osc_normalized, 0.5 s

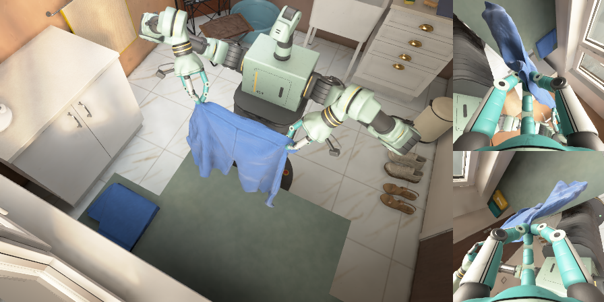R 435 -147 1456, 32 44 -84, -85 -26 -46, 2, tips 0 -6 147, 6 8 148, -10 5 147. L 431 185 1419, 29 -47 -83, 95 9 29, 0, tips 0 9 148, 6 -6 149, -4 -6 148. Base. Camera 932 217 2183, -44 -23 -87, -46 89 0

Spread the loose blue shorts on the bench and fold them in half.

[-0.038, 0.007, -0.095, -0.035, 0.009, 0.046, 0.42, 0.000, 0.000, 0.000, 0.000, 0.000, 0.000, 0.000, 0.000, 0.000, -0.002, 0.022, 0.080, 0.051, -0.023, -0.009, 0.34, 0.000, 0.000, 0.000, 0.000, 0.000, 0.000, 0.000, 0.000, 0.000, 0.000, 0.000, 0.000]
